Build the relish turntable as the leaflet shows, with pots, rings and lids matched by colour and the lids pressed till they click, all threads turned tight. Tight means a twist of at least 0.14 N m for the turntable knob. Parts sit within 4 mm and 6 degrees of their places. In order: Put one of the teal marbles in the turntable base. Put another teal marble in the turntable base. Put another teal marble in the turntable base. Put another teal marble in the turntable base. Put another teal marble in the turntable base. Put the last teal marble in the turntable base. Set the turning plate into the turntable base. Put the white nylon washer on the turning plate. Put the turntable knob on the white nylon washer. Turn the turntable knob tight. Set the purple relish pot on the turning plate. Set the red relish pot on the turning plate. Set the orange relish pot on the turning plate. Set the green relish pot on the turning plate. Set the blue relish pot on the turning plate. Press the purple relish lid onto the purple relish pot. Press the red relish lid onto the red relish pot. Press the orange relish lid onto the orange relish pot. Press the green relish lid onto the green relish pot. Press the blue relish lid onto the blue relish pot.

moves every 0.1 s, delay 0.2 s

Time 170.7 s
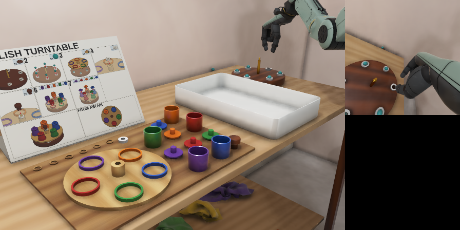C522 R609570632499600500462499592015t519532648i521580650m508553589r487548580e631543525

R493453491499502500500
R493453491
R493453491499502499500
R493453491499502499500
R489456487499502500500t500501500
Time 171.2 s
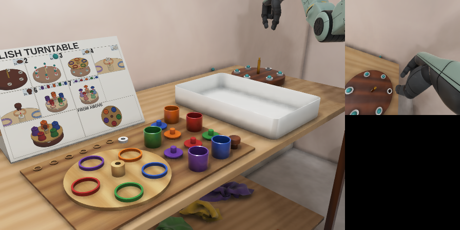C522 R605547628499600501465499594016t519532648i521580650m508553589r487548580e628538529

R485461482499504500500
R481475476499505500500
R479491473499505499500
R484499480499504499500
R490500488499503500500
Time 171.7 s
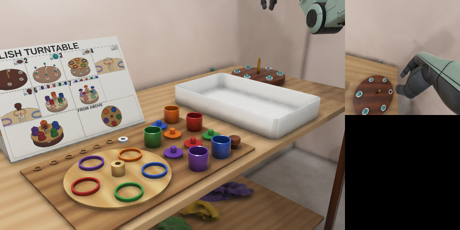C522 R597528616500600500473499596015t519533648i521580650m508553589r487548580e620534530

R495501494
hold
hold
hold
hold
hold
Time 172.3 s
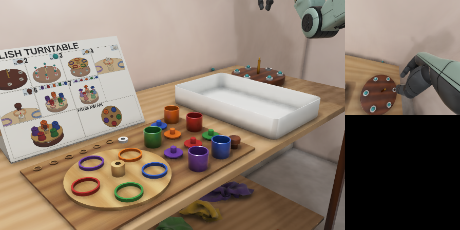C522 R594528613500600500476500597015t519533648i521580650m508553589r487548580e618535529

hold
B500500502
B499500506
B497500513
B495500520
R499499498 B494500527
B493500533
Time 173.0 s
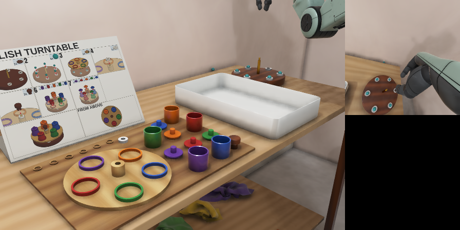C522 R589528611500600499473500596015t519533648i521580650m508553589r487548580e615535527

B492500538
R499500500 B490500544
B489500549
B488499554
B487499557
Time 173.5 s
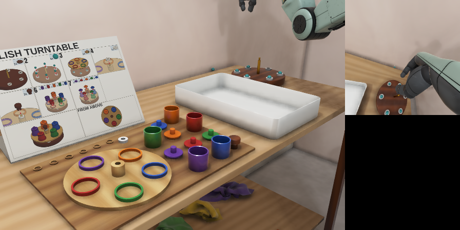C522 R570528599500600499461500592015t519533648i521580650m508553589r487548580e607535520

R499500499 B487499560
B486499563
B486499565
B485499566
B485499567
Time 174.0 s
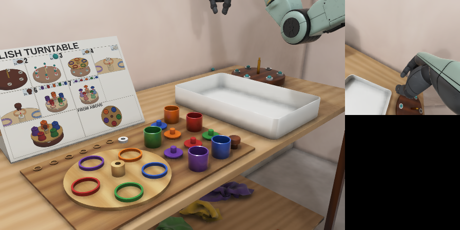C522 R536528568500600499439500579015t519533648i521580650m508553589r487548580e590535499

B485499568
B485499567
B486499564
B486499563
B487499560
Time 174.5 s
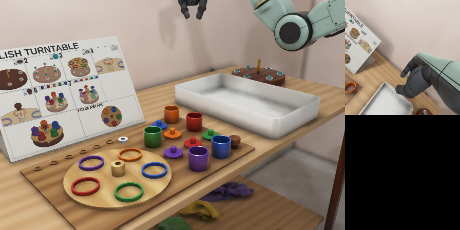C522 R510528529500600500421500561015t519533648i521580650m508553589r487548580e581535476

B487499557
B488499552
B489499548
B491499543
R500500501 B492499538
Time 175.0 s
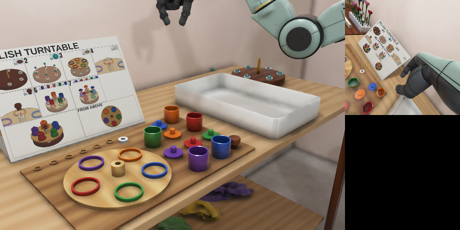C522 R497528491500600500409500542015t519533648i521580650m508553589r487548580e578535455

B493499532
R500500501 B494499526
B496500519
R500500501 B497500512
R500500502 B499500506
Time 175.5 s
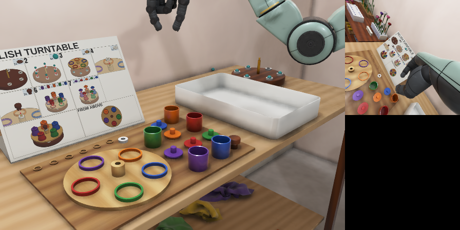C522 R494528468500600500405500530015t519533648i521580650m508553589r487548580e578535445

R500500501 B496500502
B486500501
B474500500
B463500498
B455500497
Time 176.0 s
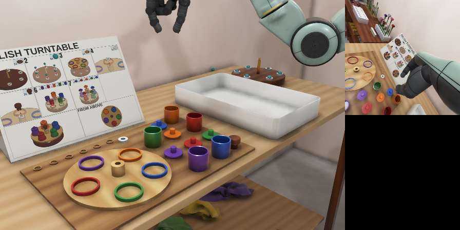C522 R496529466501600500404501528015t519533648i521580650m508553589r487548580e583535444

B449500498
B446500499
B447500499
B450500499
B456500500
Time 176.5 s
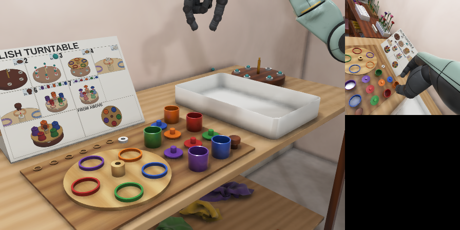C522 R520528472500600500404500529015t519533648i521580650m508553589r487548580e605535450

B466500500
B477500500
B488500500
B498500499
B504500494
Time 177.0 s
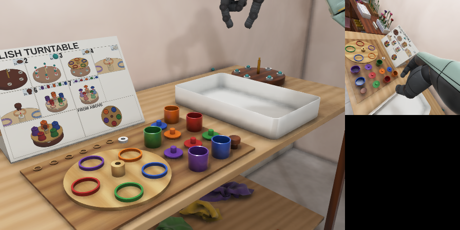C522 R543528478500600500404500529015t519533648i521580650m508553589r487548580e627535455

B507500488
B510500481
B513500474
R500500501 B515500468
R500501501 B517499462
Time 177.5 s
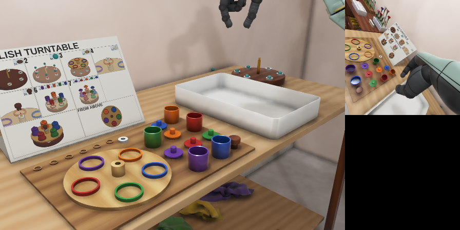C522 R542528486500600500406500534015t519533648i521580650m508553589r487548580e624535461

B520499456
R500500502 B522499452
R500500501 B524499448
B526499443
B528498439
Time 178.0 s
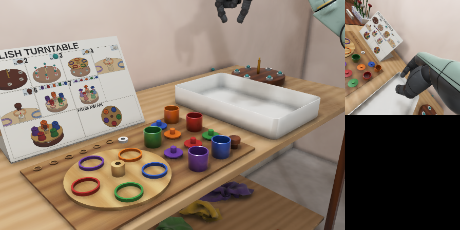C522 R543528516500600500413500549015t519533648i521580650m508553589r487548580e620535478

B529498437
B529498436
R500500501 B529498435
B530498433
B531498434
